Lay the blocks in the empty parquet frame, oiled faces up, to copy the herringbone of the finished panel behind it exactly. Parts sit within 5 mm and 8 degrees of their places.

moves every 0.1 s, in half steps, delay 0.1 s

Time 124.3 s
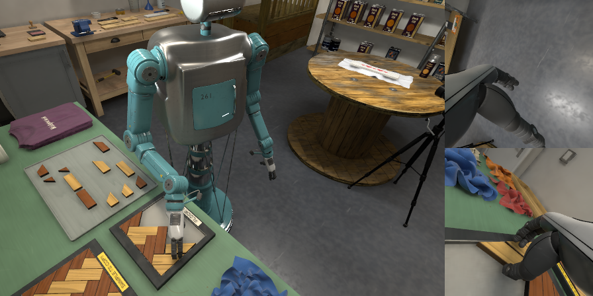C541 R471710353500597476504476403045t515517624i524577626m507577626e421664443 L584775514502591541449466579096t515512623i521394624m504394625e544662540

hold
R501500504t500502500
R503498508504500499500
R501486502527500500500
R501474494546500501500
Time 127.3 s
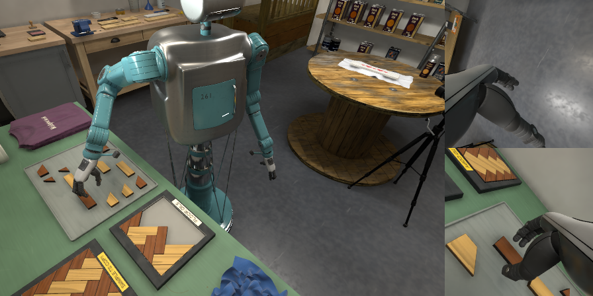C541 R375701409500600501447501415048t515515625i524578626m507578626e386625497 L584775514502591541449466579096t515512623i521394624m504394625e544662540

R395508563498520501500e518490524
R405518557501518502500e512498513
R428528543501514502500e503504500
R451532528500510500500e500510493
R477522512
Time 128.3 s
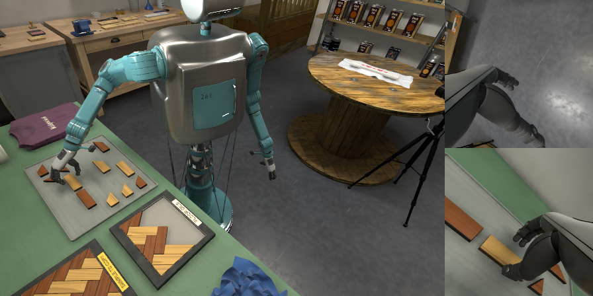C541 R346707426500600500432500426048t515515625i524578626m507578626e387621501 L584775514502591541449466579096t515512623i521394624m504394625e544662540

R501532502
R500522500
hold
hold
hold
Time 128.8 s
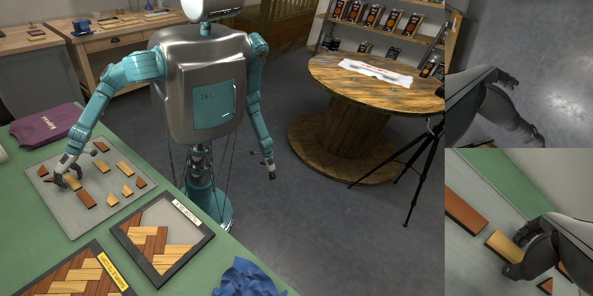C541 R346713426500600500432500426048t515515625i524578626m507578626e388625499 L584775514502591541449466579096t515512623i521394624m504394625e544662540

Rt500506500i500494500m500494500
hold
Ri500493500m500494500
Rt500505500i500492500m500494500
Rt500505500i500492500m500494500
Rt500500499i499497499m500494499
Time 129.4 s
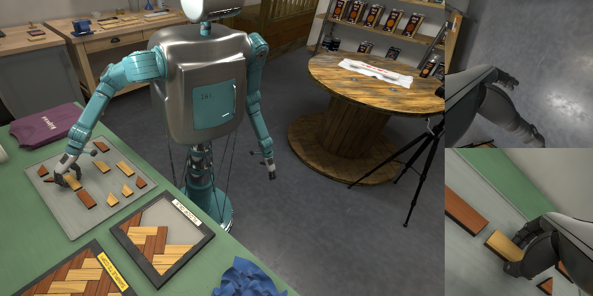C541 R346713426500600500432500426035t515521625i524571626m507571626e388625499 L584775514502591541449466579096t515512623i521394624m504394625e544662540

Rt500504499i499497499m500498499
R500502500t501508499i499497499
R500492500t501508499
R500476500
R509462496500498500500i500496499m500498499
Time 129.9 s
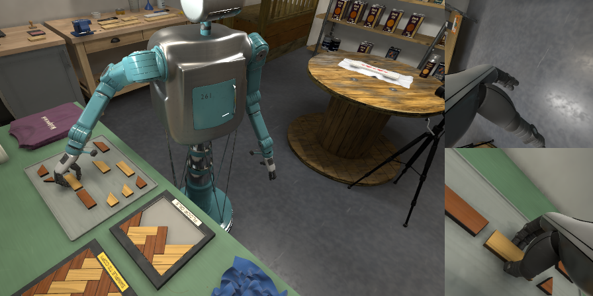C541 R347713426500600500432500426032t515521625i524568626m507569626e388625499 L584775514502591541449466579096t515512623i521394624m504394625e544662540

R525454489500494500500
R548458477500488500500
R571466465500484500500
R591478455500480500500
R605492450500476500500
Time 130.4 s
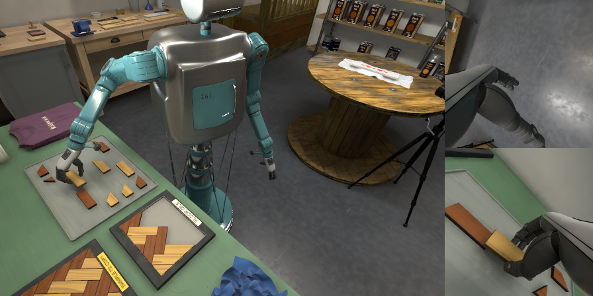C541 R356703421500600500438500421032t515522625i524568626m507569625e389621503 L584775514502591541449466579096t515512623i521394624m504394625e544662540

R611498448500474500500
R611500448500474500500
R608500448500474500500
R608502448500474500500e504542468
R610502447502474499500
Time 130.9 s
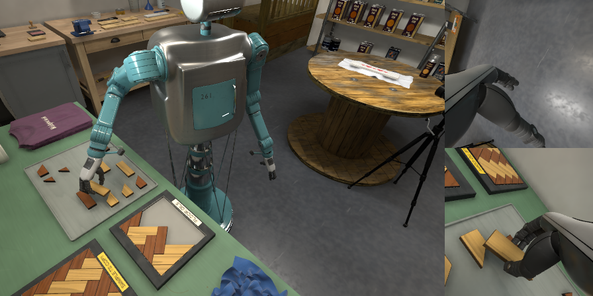C541 R384701408499600500458500409032t515522625i524568626m507569625e394631500 L584775514502591541449466579096t515512623i521394624m504394625e544662540

R611500448500476497500
R611500448499476498500e495542442
R611500448500474500500e486538431
R608500448500474500500e497544425
R608500448500474497500e517550425
